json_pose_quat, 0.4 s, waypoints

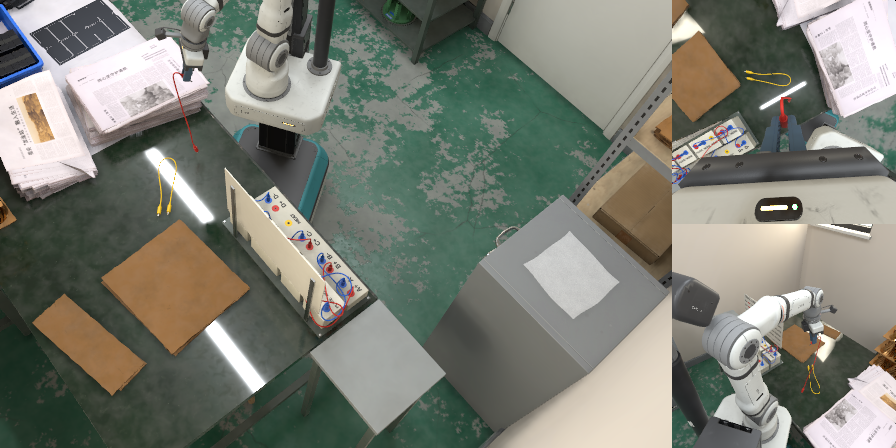R 356 -147 435, 11 -19 -97, -86 -51 0, 10. Base. Camera 1522 448 1888, -50 -4 -87, -26 96 10
{"arm": {"position": [0.356, -0.147, 0.435], "rotation": [0.057, 0.863, -0.492, 0.097], "gripper": 0.010}, "base": [0.000, 0.000, 0.000]}

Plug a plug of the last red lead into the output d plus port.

{"arm": {"position": [0.351, -0.144, 0.413], "rotation": [0.050, 0.847, -0.524, 0.077], "gripper": 0.000}}
